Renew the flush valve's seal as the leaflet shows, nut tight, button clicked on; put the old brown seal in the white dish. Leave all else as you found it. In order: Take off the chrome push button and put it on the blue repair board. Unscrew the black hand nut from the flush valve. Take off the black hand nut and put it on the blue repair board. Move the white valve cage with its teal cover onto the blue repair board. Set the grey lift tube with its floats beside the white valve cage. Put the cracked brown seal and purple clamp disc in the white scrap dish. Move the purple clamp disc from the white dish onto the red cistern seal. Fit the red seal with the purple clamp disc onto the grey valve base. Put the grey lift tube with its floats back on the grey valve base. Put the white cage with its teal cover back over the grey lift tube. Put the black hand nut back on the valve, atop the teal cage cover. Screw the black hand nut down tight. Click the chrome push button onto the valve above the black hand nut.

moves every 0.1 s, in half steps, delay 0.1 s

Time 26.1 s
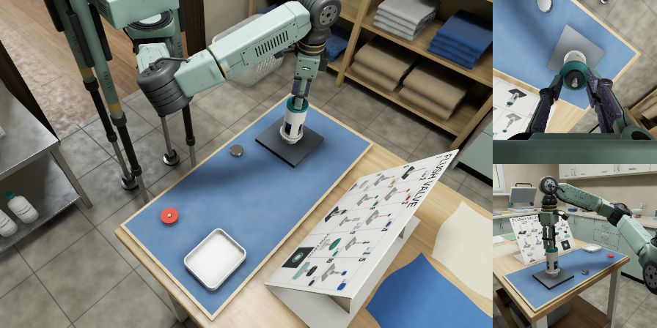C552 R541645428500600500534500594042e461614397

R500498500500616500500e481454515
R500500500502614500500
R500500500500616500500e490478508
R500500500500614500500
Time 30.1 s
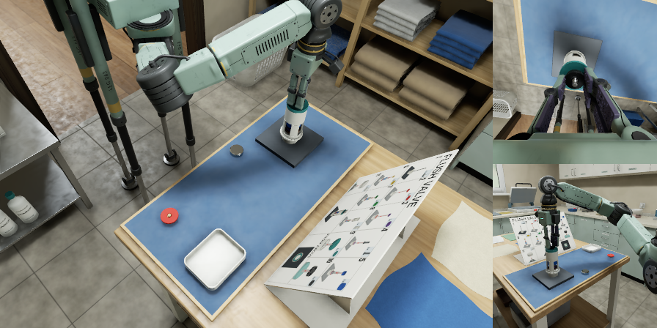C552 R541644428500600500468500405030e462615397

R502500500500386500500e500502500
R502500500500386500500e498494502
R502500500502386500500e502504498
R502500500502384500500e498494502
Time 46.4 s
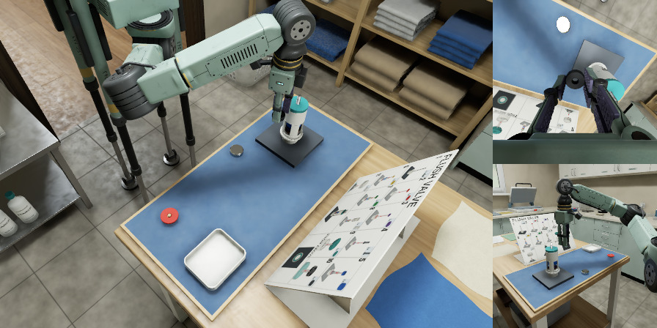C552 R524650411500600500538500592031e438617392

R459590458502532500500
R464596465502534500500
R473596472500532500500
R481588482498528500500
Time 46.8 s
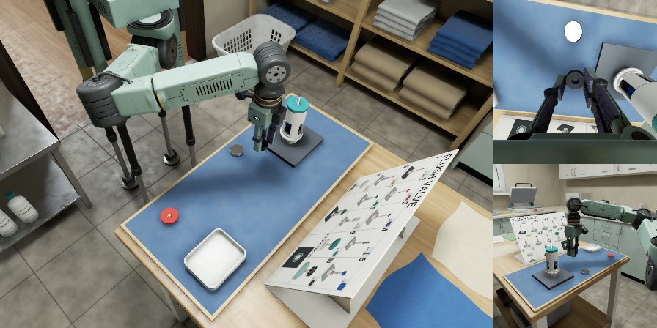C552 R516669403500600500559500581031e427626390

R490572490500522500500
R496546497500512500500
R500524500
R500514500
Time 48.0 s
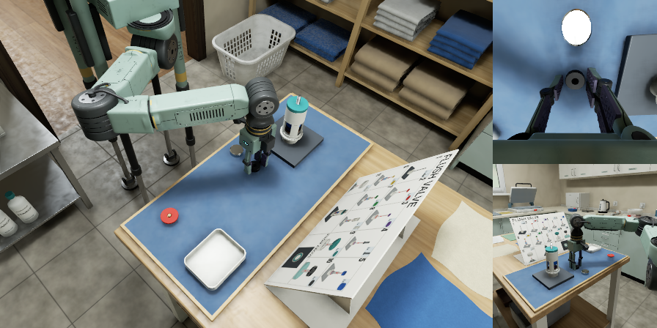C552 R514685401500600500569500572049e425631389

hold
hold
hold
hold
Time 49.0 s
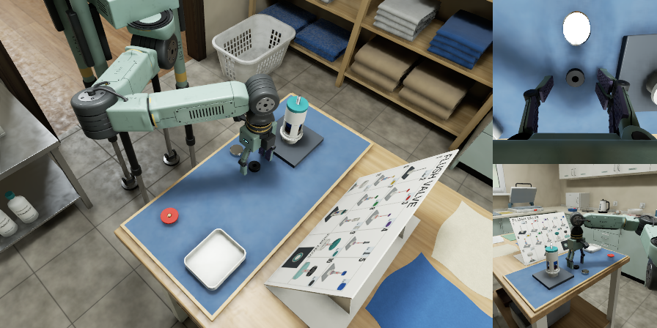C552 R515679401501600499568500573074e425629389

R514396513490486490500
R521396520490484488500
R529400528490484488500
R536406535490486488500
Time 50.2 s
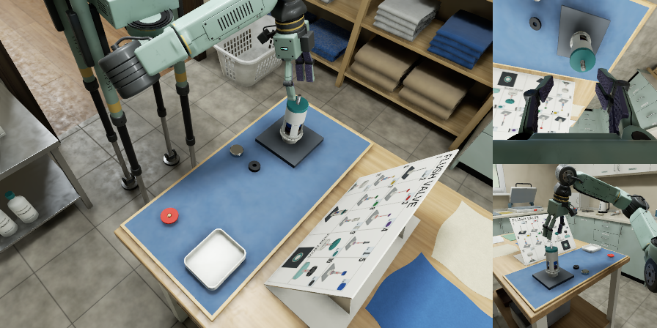C552 R540633427529595486544500590074e447608397

R511526508
hold
hold
hold
hold
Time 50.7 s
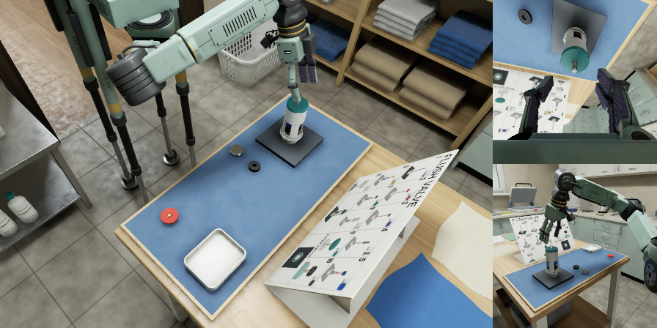C552 R541636428531594486542500591074e448610396

hold
hold
R500526500
R500552500
R500568500
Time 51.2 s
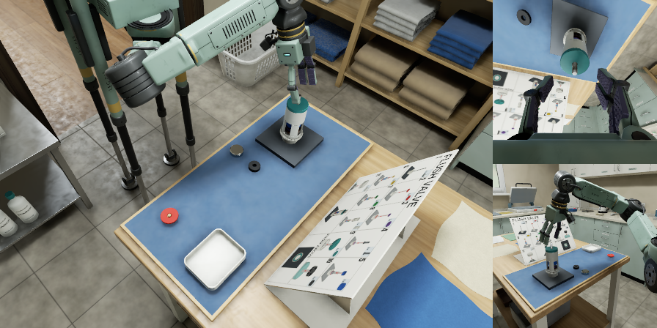C552 R541641428531594486542500591074e447613395

R498568500
R500566500
R500558500
R500540500
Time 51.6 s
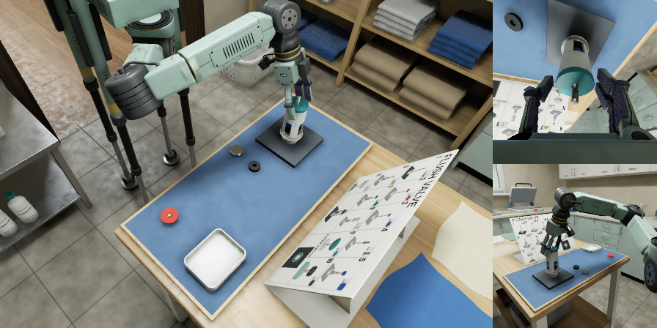C552 R541655428531594486542500591074e446619392

R498524500
R500510500
hold
R500500500
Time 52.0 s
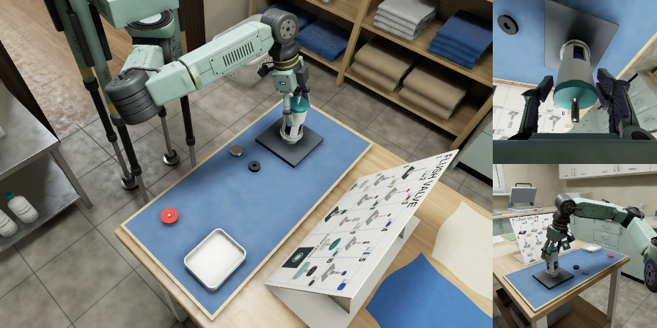C552 R541658428531594486542500591074e446620392

hold
R500500500500500500460
R500500500500500500460
R500500500500500500460
R500500500500500500460
R500500500500500500460
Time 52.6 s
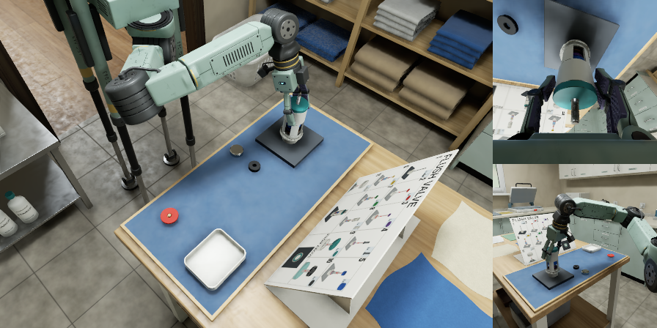C552 R541658428531594486542500591059e446620392

R500500500500500500490
R500500500500500500490
R500500500500500500490
hold
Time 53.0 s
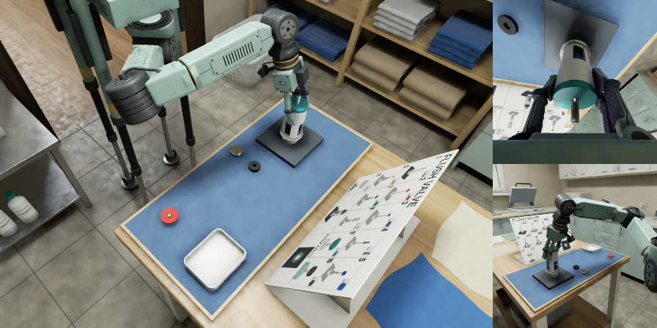C552 R541658428531594486542500591056e446620392

R500494500
R500484500
R500462500
R500442500
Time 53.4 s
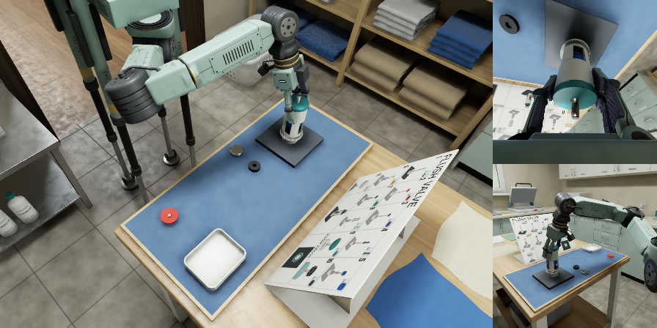C552 R541655427531594486542500591056e446619392

R500424500
R500416500
R500410500
R500410500
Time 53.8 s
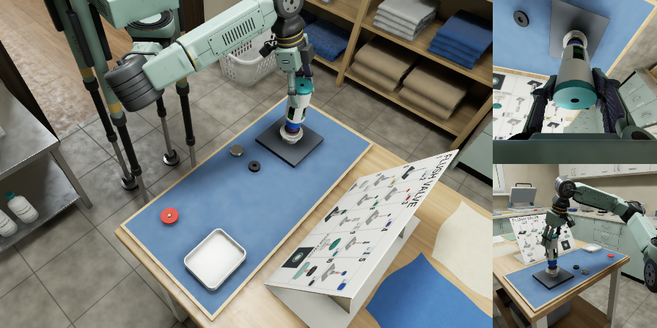C552 R541638428531594486542500591056e447611396

R500412500
R502418502
R512434502
R526460505
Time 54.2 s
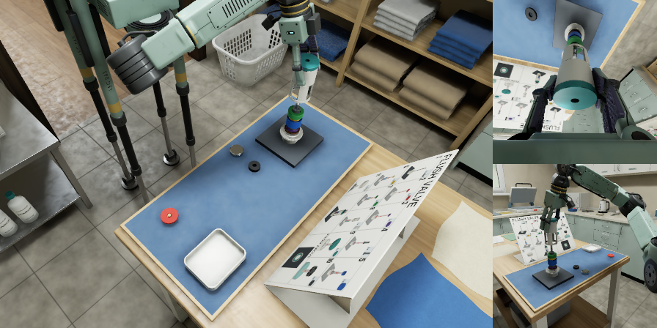C552 R542621428531594486542500591056e450603400

R549500509
R567536513
R577562515e572544496
R575574514e573556494
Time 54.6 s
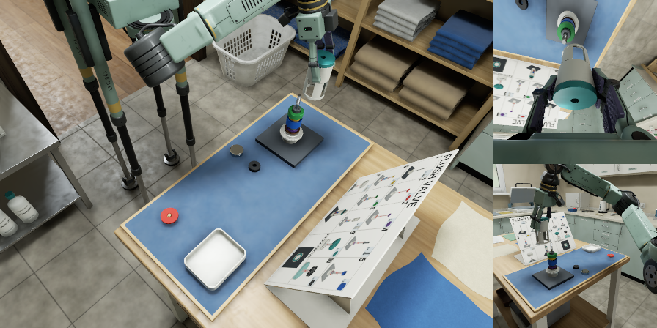C552 R554626430530594486542500591056e462605402

R572580516
R572584516
R568584515
R565586512
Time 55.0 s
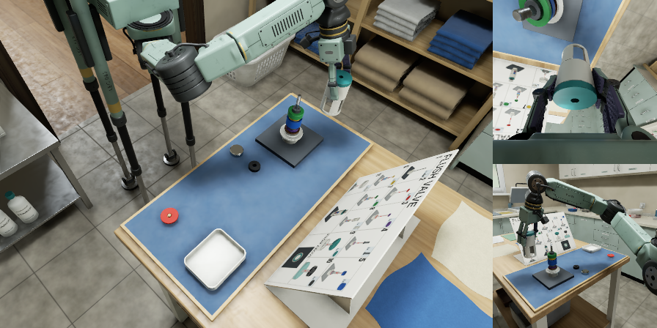C552 R569643434530594485543500591056e474613403

R559592511
R551592512
R537588509
R522572504
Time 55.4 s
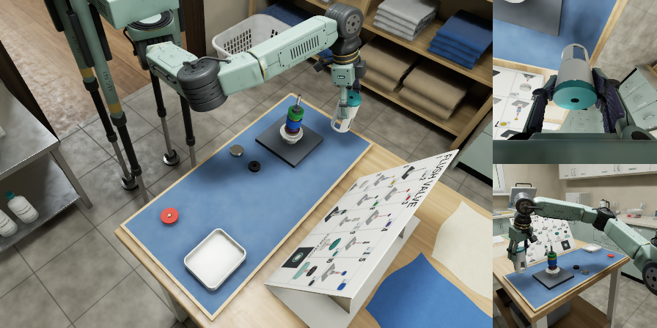C552 R580661436530594485543500590056e482622404

R508548502500498498500
R502526500
R500512500
R500512502
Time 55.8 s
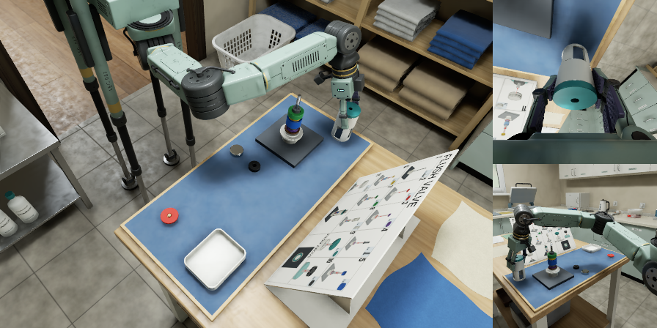C552 R581669436531594486542500591056e483625403

hold
hold
hold
R500500500500500500515
hold
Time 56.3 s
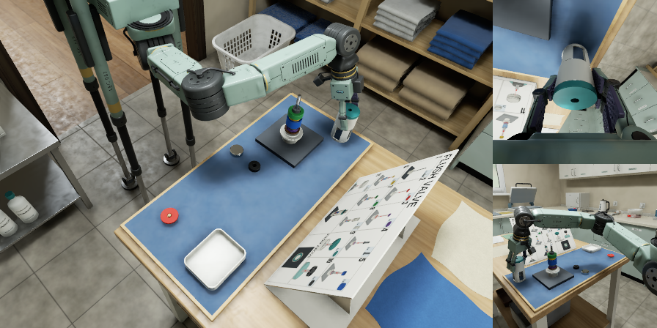C552 R581670436531594486542500591056e483626403

hold
hold
hold
hold
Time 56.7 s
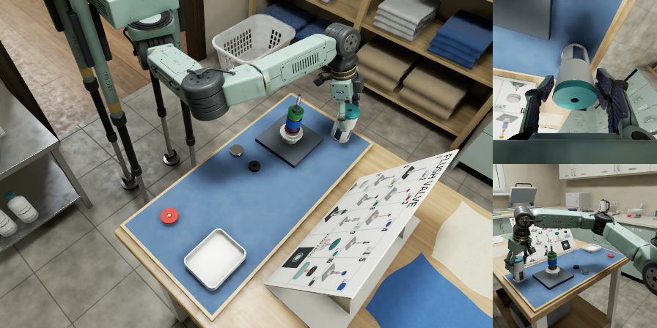C552 R581670436531594486542500591071e483626403

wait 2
R500496500
R500476500
R500452500
R500434500
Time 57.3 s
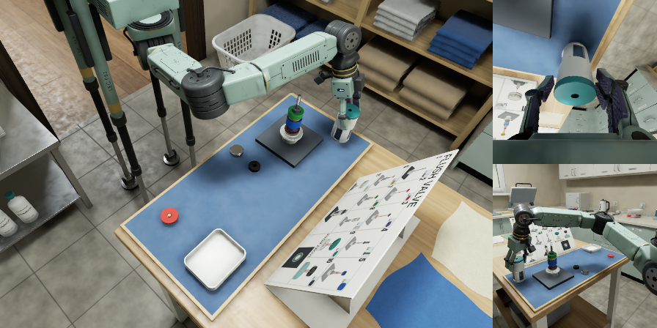C552 R581665436531594486542500591071e483623404

R496430499
R478428496503500507500
R457428492506500513500e489472504
R432434485509500518500
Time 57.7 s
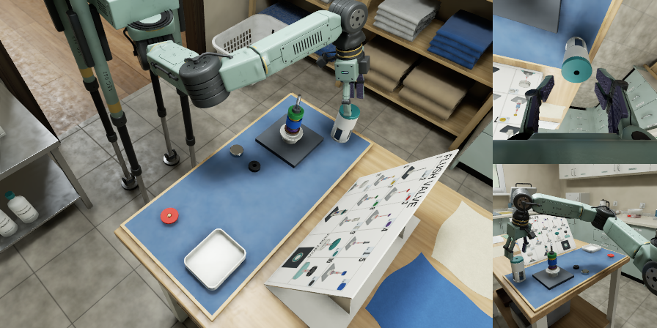C552 R576650435527595488542500591071e481617406

R416444482508500520500
R404448480508500522500
R402454481510500522500
R400462479510500522500
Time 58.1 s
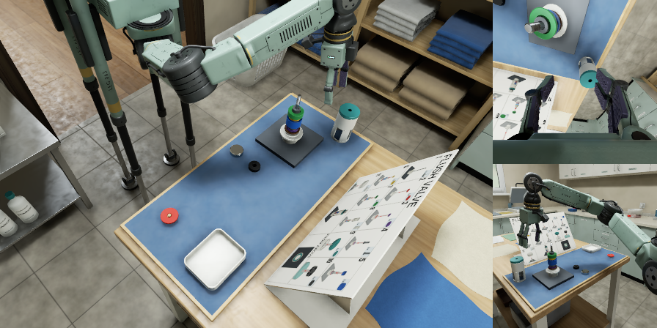C552 R558638431514599494542500591071e472612403

R402472479510500522500
R422490483507500518500
R447510490506502513500
R476514495
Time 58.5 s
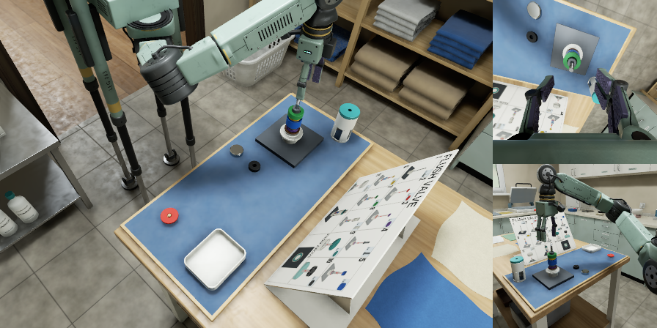C552 R542636428502600499542500591071e463612399

R492508498501500504500
hold
hold
hold
hold
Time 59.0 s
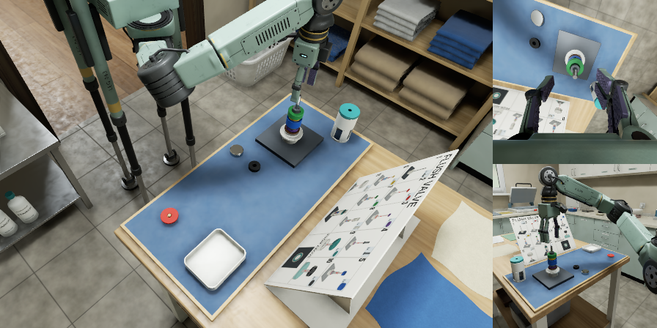C552 R541637428500600500542500591071e463612399

hold
R500526500500500500464
R500554500
R500568498e489526486
R500562500e481504492
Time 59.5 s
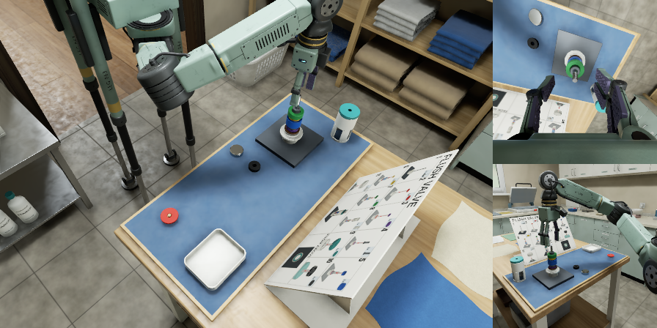C552 R541644428500600500542500591063e462616397

R500542500e484496497
R500524500e492498498
R500510500
R500504500
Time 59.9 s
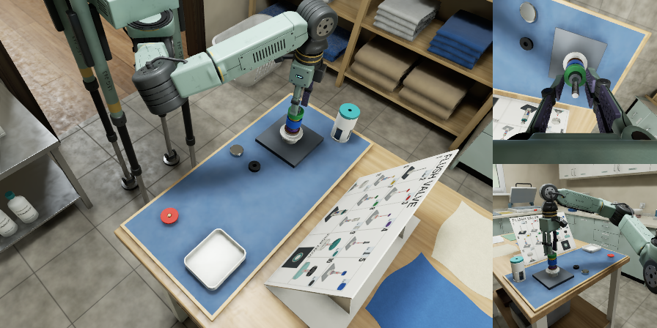C552 R541652428500600500542500591035e460616396

hold
hold
R500500500500500502464
hold
R500500500500500500500
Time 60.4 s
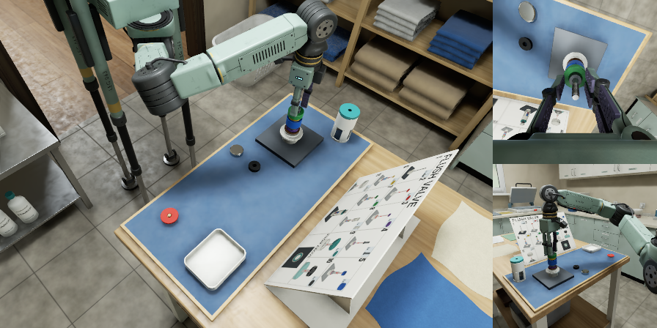C552 R541652428500600500542500591035e460616396

hold
hold
hold
hold
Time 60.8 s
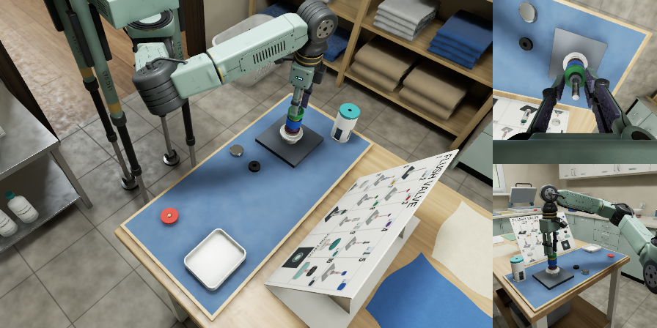C552 R541652428500600500542500591029e460616396

hold
hold
hold
R500496500
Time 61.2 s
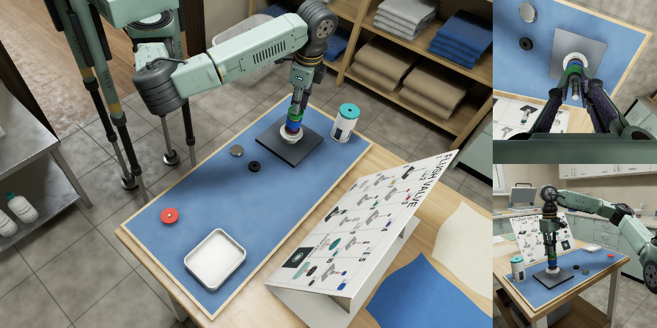C552 R541652428500600500542500591020e460616396

R500490500
R500472500
R500446500
R500420500
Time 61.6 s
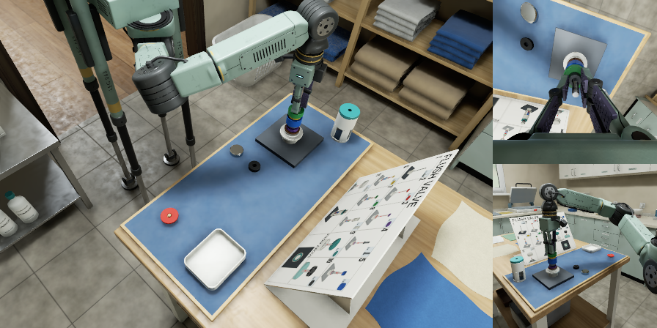C552 R541648428500600500542500591019e460613397

R500406500
R500400502
R500400502
R503420507
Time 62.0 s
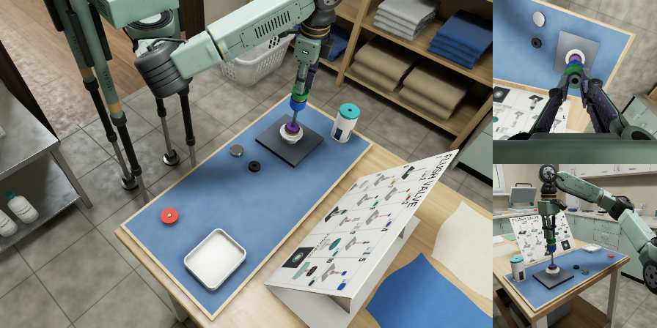C552 R541628428500600500542500591019e463604403

R507454516
R516492536
R526524558
R531546571e532504512
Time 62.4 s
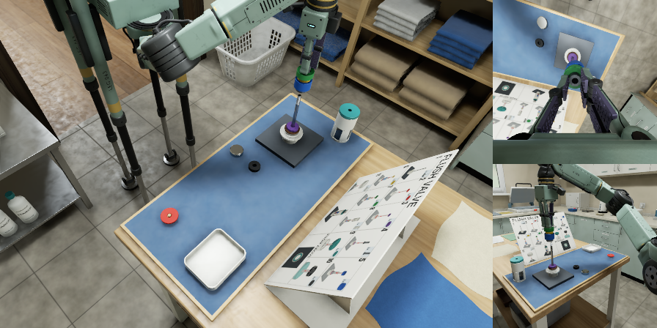C552 R543621433500600500542500591019e468601407

R534558576e535510511
R532564569e535516507
R529572563e534522504
R524580556
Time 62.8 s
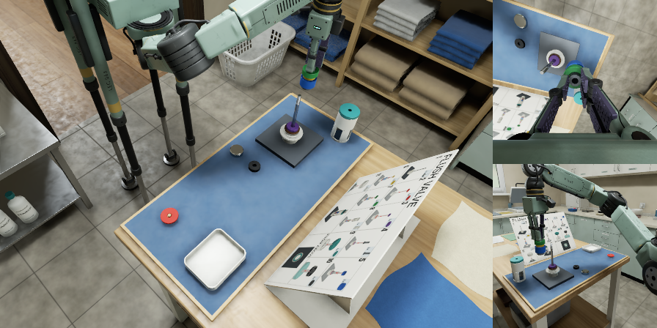C552 R549633448500600499542501591019e475604409

R520588547
R516592536
R512596525
R507592518
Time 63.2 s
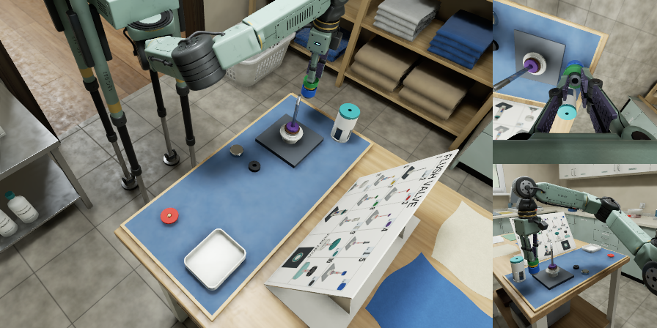C552 R553655458500600499542501591019e481612408

R504578509
R502558502
R500532500
R500516500
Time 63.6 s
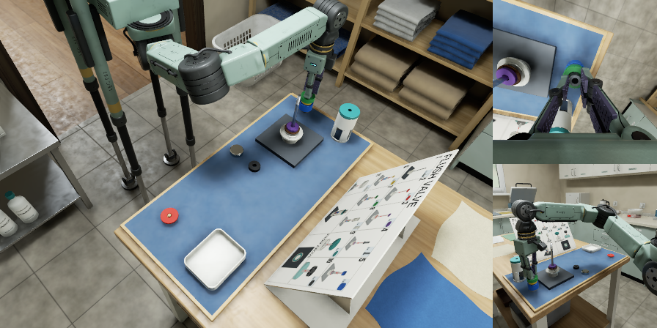C552 R554667459500600500542500591019e482617406

R500510500
R500510500
hold
hold
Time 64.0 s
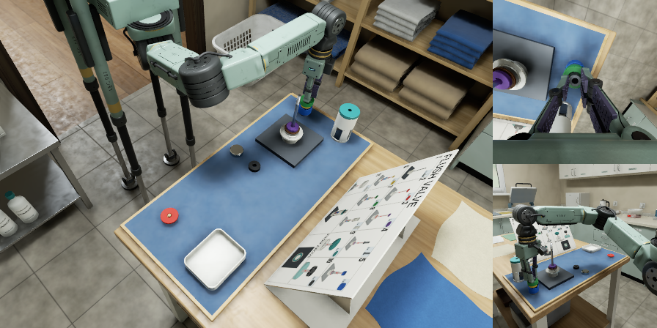C552 R554669459500600500542500591019e482618406

hold
R500500500500500500539
hold
hold
hold
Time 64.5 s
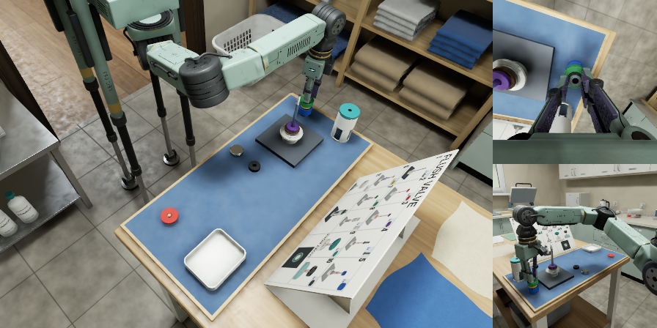C552 R554669459500600500542500591028e482618406

hold
hold
hold
hold
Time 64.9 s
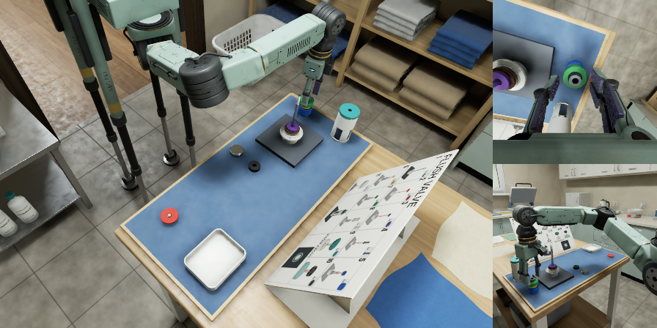C552 R554669459500600500542500591059e482618406

hold
hold
R500494500
R500484500
R493470495499502496500
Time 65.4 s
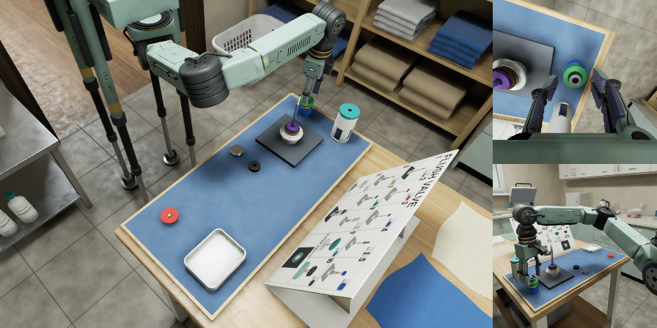C552 R554668459500600500542500591059e482618406

R482454486492504486500
R464450475488506477500e439476476
R446456461487508473500e420494462
R432470450485510471500e400502456
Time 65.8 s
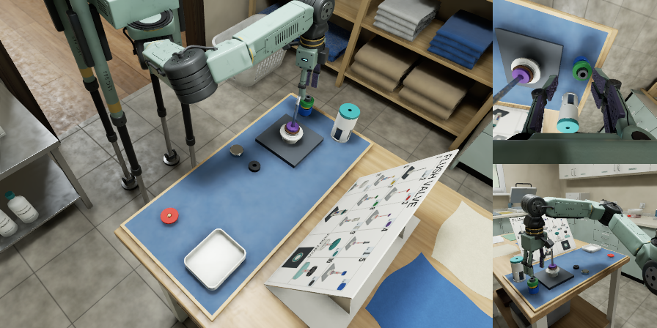C552 R547658454514599493546500589059e470614401

R429482446483510470500e391502463
R429490444483510472500
R430496442483508474500
R447504445486508477500
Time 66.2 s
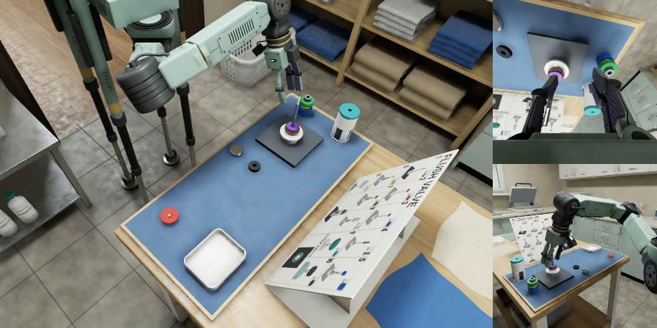C552 R532656442534592479552500586059e446615394

R474514456489506482500
R493518470492504490500
R500512488496502497500
hold
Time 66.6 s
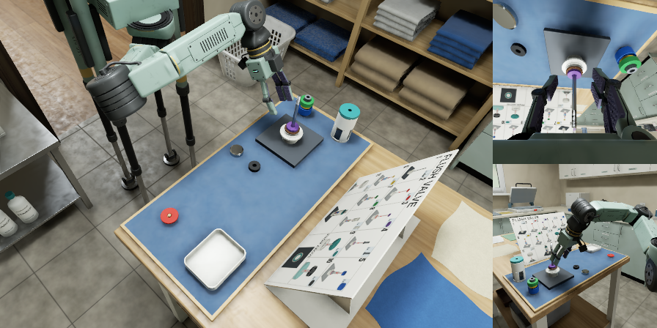C552 R529658435542587473554500584059e437618392

hold
hold
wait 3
R521524486
R540546473
